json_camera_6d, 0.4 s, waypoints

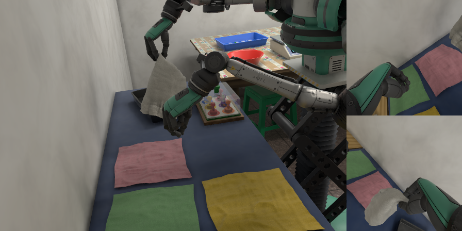R -47 -196 1029, 11 89 44, -92 26 -29, 0, tips 16 36 125, 22 50 126, 4 48 126, -12 47 122, -27 48 110. L 16 43 813, 8 86 50, 99 -12 5, 0, tips 15 -42 124, 24 -50 125, 6 -50 125, -10 -42 60, -22 -41 55. Base. Camera 608, -11 -89 -44
{"right": {"position": [-0.047, -0.196, 1.029], "rotation": [0.369, 0.370, -0.853, -0.922, 0.257, -0.288], "gripper": 0.000, "thumb": [0.016, 0.036, 0.125], "index": [0.022, 0.050, 0.126], "middle": [0.004, 0.048, 0.126], "ring": [-0.012, 0.047, 0.122], "little": [-0.027, 0.048, 0.110]}, "left": {"position": [0.016, 0.043, 0.813], "rotation": [-0.105, -0.494, 0.863, 0.991, -0.120, 0.052], "gripper": 0.000, "thumb": [0.015, -0.042, 0.124], "index": [0.024, -0.050, 0.125], "middle": [0.006, -0.050, 0.125], "ring": [-0.010, -0.042, 0.060], "little": [-0.022, -0.041, 0.055]}, "base": [0.000, 0.000, 0.000]}

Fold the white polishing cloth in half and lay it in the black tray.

{"right": {"position": [-0.048, -0.198, 1.032], "rotation": [0.369, 0.366, -0.854, -0.922, 0.257, -0.289], "gripper": 0.000, "thumb": [0.016, 0.049, 0.122], "index": [0.020, 0.043, 0.123], "middle": [0.005, 0.044, 0.124], "ring": [-0.012, 0.048, 0.122], "little": [-0.027, 0.048, 0.110]}, "left": {"position": [0.016, 0.041, 0.815], "rotation": [-0.107, -0.490, 0.865, 0.991, -0.121, 0.054], "gripper": 0.000, "thumb": [0.015, -0.043, 0.123], "index": [0.024, -0.049, 0.125], "middle": [0.006, -0.048, 0.124], "ring": [-0.010, -0.042, 0.060], "little": [-0.021, -0.041, 0.055]}, "base": [0.000, -0.001, 0.000]}
